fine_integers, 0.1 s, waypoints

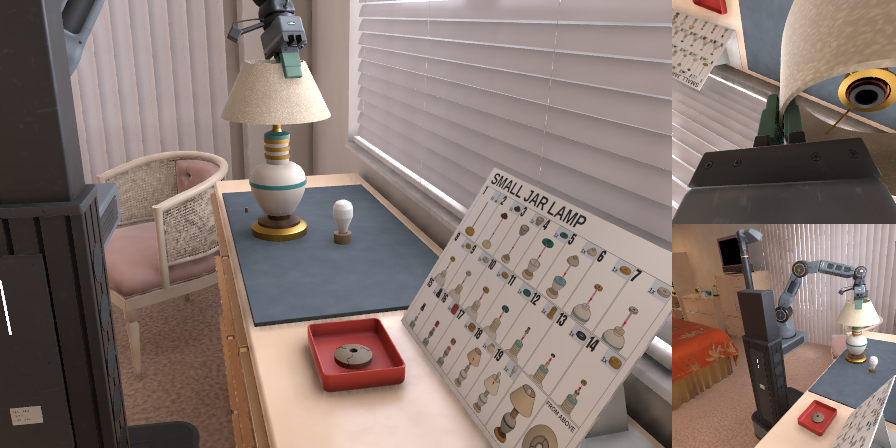R 174 -475 382, -41 -16 -90, 82 36 -44, 6. Base. Camera -1107 -350 498, 93 -16 -33, -17 -99 0
17386,-47475,38179,-15544,-23693,5382,562,0,0,0

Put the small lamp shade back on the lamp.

17390,-47417,37660,-15561,-23711,5362,0,45,-3,5
